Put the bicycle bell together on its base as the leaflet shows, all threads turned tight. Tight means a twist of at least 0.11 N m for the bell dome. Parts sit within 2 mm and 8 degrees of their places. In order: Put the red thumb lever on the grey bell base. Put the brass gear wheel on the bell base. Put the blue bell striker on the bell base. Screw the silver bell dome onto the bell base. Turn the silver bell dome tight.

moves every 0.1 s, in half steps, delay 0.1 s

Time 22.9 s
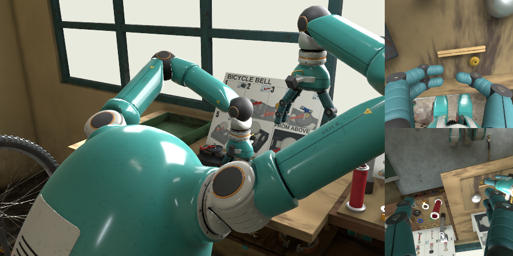C521 R567581463500600501432500574126t500425646i512574647m488574647e588548396 L531644509500600500568500427019t500520629i512484630m488484630e475561552

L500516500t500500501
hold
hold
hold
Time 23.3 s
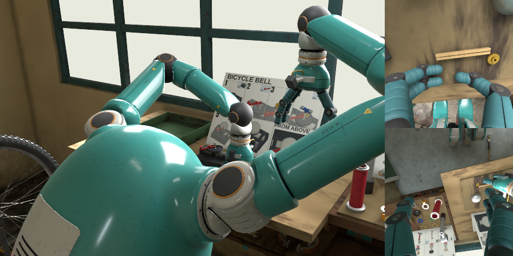C521 R567581463500600501432500574126t500425646i512574647m488574647e588548396 L531647509500600500568500427020t500519630i512482631m488482631e477563552

L507490498501480499500e505488491
L515480495503458500500e510480485
L525470490501438501500e516474479
L532466488500424500500e517472475
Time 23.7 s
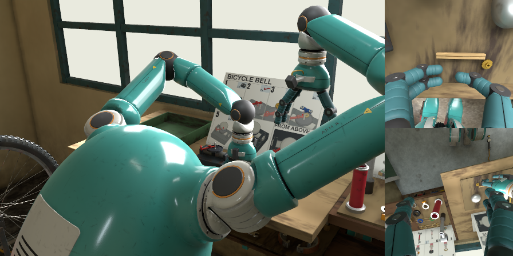C521 R567581463500600501432500574126t500425646i512574647m488574647e588547396 L534644508500600501582500443021t500519630i512482631m488482631e478561550

L537464485500416500500e522470469
L539468484500414500500
L542472483500416500500
L542480483500420500500
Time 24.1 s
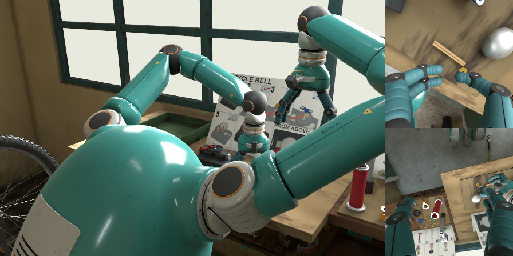C521 R567581463500600501432500574126t500425646i512574647m488574647e588548396 L542637505500600500600500502021t500519630i512482631m488482631e482555544

L536488487500434500500
L528496490500450500500
L515498495500472500500
hold
